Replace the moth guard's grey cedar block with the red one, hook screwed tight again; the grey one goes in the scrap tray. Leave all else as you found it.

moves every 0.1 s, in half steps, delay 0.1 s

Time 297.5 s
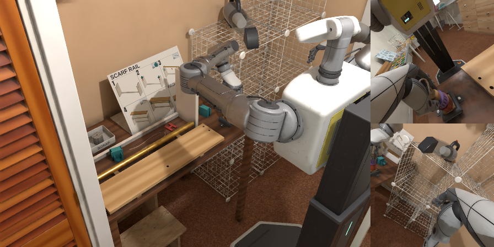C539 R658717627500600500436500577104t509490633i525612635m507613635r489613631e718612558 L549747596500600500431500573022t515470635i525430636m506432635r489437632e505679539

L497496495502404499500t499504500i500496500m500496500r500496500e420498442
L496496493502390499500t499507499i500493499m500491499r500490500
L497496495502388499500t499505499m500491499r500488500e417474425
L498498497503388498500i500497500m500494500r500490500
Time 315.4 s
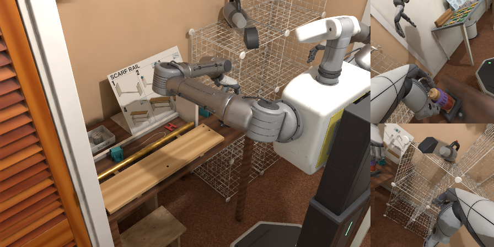C539 R658717627500600500436500577104t509490633i525612635m507613635r489613631e718612558 L548748596498600499409497458038t514476634i525422636m507422635r489422632e482668520

L505498492502432496500e472536468
L506500491501422497500e470620457
L501500494502406499500e482644461
L499496498504394500500
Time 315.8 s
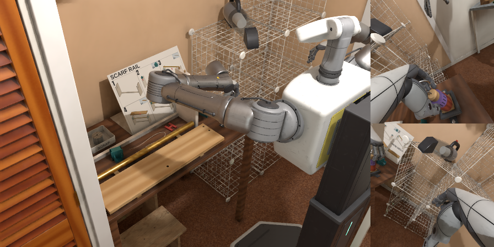C539 R658717627500600500436500577104t509490633i525612635m507613635r489613631e718612558 L549748595499600498445498416037t514476634i525422636m507423635r489422632e477673513

L503496501506388501500
L504496500504388502500e549570540
L504498500504390502500
L502496499502422503500
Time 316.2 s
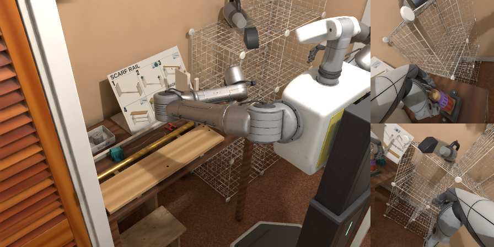C539 R658717627500600500436500577104t509490633i525612635m507613635r489613631e718612558 L549748595501600499522499402037t514476634i525422636m507423635r489422632e482694514

L501496497502464503500
hold
hold
hold
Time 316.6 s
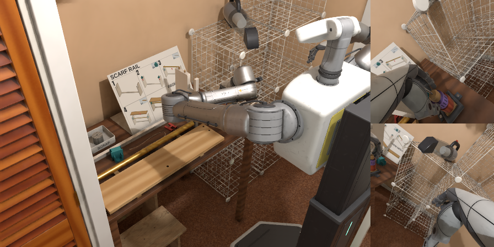C539 R658717627500600500436500577104t509490633i525612635m507613635r489613631e718612558 L549747595500600500546500411037t514476634i525422636m507423635r489422632e488699519

hold
Lt500498500i500504499m500501500r500504500
Lt501495500i500507499m500505500r500506500
Lt501492501i500506500m500508501r500506500
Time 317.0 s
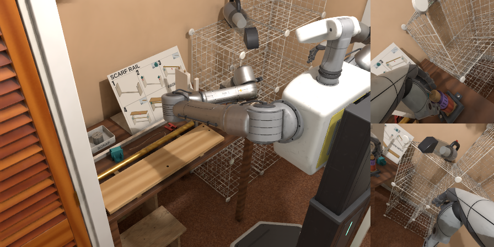C539 R658717627500600500436500577104t509490633i525612635m507613635r489613631e718612558 L549747596500600500546501411035t514475634i525425635m507424635r489424632e488699520

Lt501496500i500504500m500504500r500506499
Lt501496500i500504500m500504500
Lt500497499i499502500m500501500r500505500
Lt501488497i499506498m500503499
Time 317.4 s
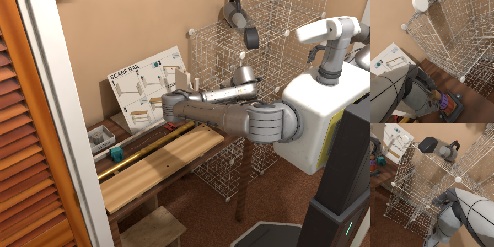C539 R658717627500600500436500577104t509490633i525612635m507613635r489613631e718612558 L549747595500600500546501411024t515470634i525430635m507430635r489431631e488699520

Lt501483495i499508497m500504498
L499498498500512500500t501485495
L499498498500554500500t501485496i499509498m500505499r500502500e466474472
L498498497499594498500t501486496i498510498
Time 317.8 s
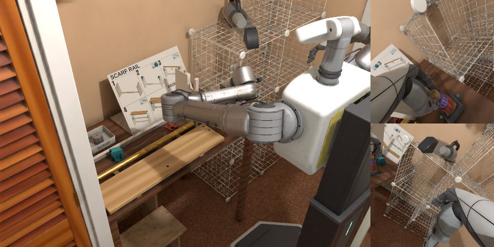C539 R658717627500600500436500577104t509490633i525612635m507613635r489613631e718612558 L549747596499600500538500408020t516467633i525430635m507431635r489434632e488698519

L497498495499610498500t501484495i498511497m500506498e444438453
L498500497499612498500t501482495
L498500497499610498500t501483495
L498500497500604496500t501484495i499510497m500505498e500368522
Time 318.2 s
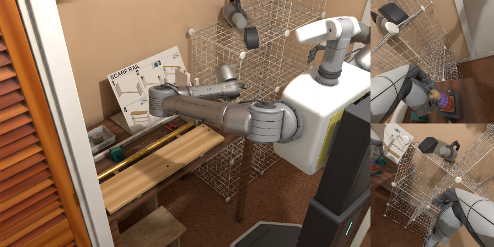C539 R658717627500600500436500577104t509490633i525612635m507613635r489613631e718612558 L549748595498600499472499404020t516467634i525430635m507432635r489436632e478686511

Re498498504 L496498498500590496500t500485495e519376538
Re499498503 L496498500501576497500t500486496i499509497m500504499e524440534
L497498499500570500500t500486496e517520523
L498498497498582501500t500486496
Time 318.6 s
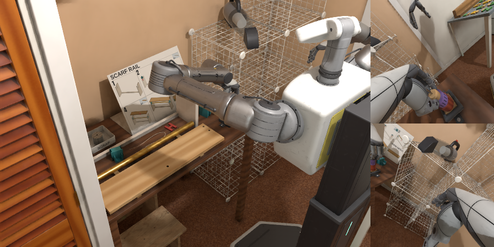C539 R658717627500600500436500577104t509490633i525612635m507613635r489613631e718612558 L549748596499600501415499448020t516467634i525430635m507431635r489436632e479665516

L500498496497598499500t500486496
L503498498496610498500t500485496m500505499e565548565
L503498498497614499500t500485496
L503498498498614501500t500485496
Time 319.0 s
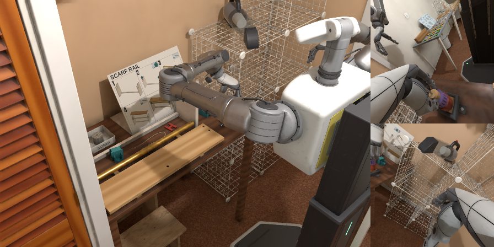C539 R658717627500600500436500577104t509490633i525612635m507613635r489613631e718612558 L548747596500600501401500516020t516467634i525430635m507431635r489436632e487676524

L503500498498612501500t500486496m500505498e602508578
L502498496497580502500t500487496i499509498
L501498494497538502500t499488496
L500498496t499489497i499508498m500504499
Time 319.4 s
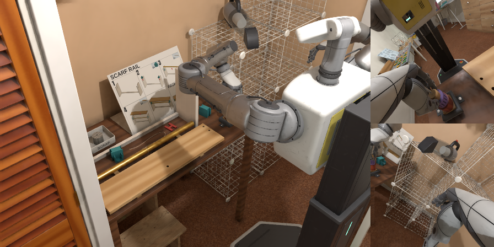C539 R658718627500600500436500577104t509490633i525612635m507613635r489613631e718612558 L549747596501600501432500573020t516467634i525430635m507431635r489436632e503679538

Lt499493498i499506498m500503499
Lt499493498
Lt499493498
Lt499494498i499504499m500502499
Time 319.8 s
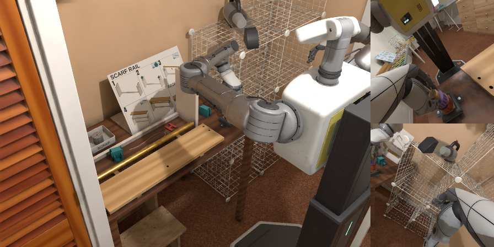C539 R658717627500600500436500577104t509490633i525612635m507613635r489613631e718611558 L549747596500600500433500574021t516468634i525430635m507431635r489436632e505679539

L500498496500498500500t500498500i500501500m500501500
L498498497500496500500t500499500i500499500m500499500
L498498497500492500500t500501500r500499500
L499500498500482500500i500499500m500499500r500498500
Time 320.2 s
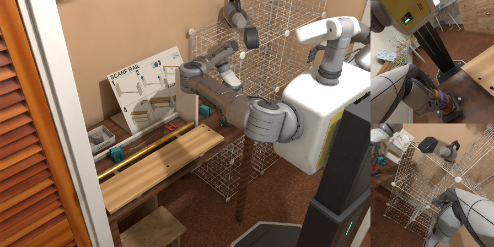C539 R658717627500600500436500577104t509490633i525612635m507613635r489613631e718612558 L549747596500600500431500573023t515469634i525429635m506430635r489436632e504679539

L500500496501446502500t500501500i500499500m500499500r500498500
L500498496503410501500t500503500i500496500m500496500r500496500e425494446
L497496495502392499500t499506500i500494500m500492500r500492500
L497496495501388497500i500496500m500494500r500490500e418476427
